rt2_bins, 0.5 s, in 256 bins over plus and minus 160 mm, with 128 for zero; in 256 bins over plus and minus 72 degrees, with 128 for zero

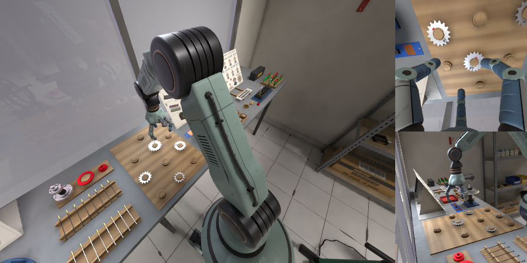R 487 -102 133, 0 0 -100, 66 75 0, 85, tips 0 -52 147, 44 25 147, -43 25 147. Base. Camera 22 149 673, 42 -52 -74, -77 -63 0

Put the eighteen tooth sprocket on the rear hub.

0 152 159 67 128 128 126 100 128 128 128 128 128 128 128 128 128 128 128 128
